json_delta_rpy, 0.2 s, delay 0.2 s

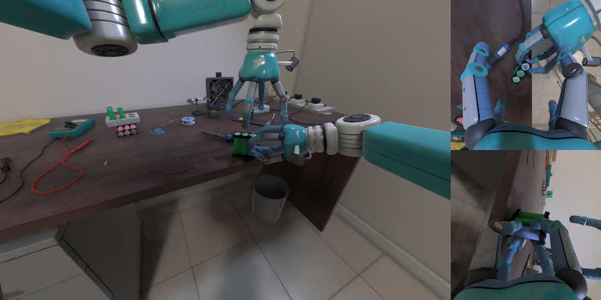R 507 171 797, -13 94 -31, 68 31 66, 23, tips 0 -18 123, 19 0 123, 0 19 123, -19 0 123. L 504 176 882, -1 1 -100, 14 -99 -1, 121, tips 0 68 125, 75 0 122, 0 -67 125, -75 0 122. Camera 155 47 991, 74 45 -49, 52 -86 0

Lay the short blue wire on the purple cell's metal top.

{"right": {"grip": 0.07, "thumb": {"thumb_x": 0.0, "thumb_y": -2.7, "thumb_z": 0.5}, "index": {"index_x": 3.0, "index_y": 0.0, "index_z": 0.7}, "middle": {"middle_x": 1.0, "middle_y": 3.5, "middle_z": 0.7}, "ring": {"ring_x": -3.5, "ring_y": 0.0, "ring_z": 1.4}}, "left": {"position": {"x": -0.9, "y": 2.3, "z": -0.5}, "rotation": {"roll": -0.5, "pitch": -0.6, "yaw": -0.2}, "grip": 0.95, "thumb": {"thumb_x": 0.0, "thumb_y": -9.1, "thumb_z": 0.3}, "index": {"index_x": -9.5, "index_y": 0.0, "index_z": 0.3}, "middle": {"middle_x": 0.0, "middle_y": 8.2, "middle_z": -0.2}, "ring": {"ring_x": 8.1, "ring_y": 0.0, "ring_z": 0.1}}}
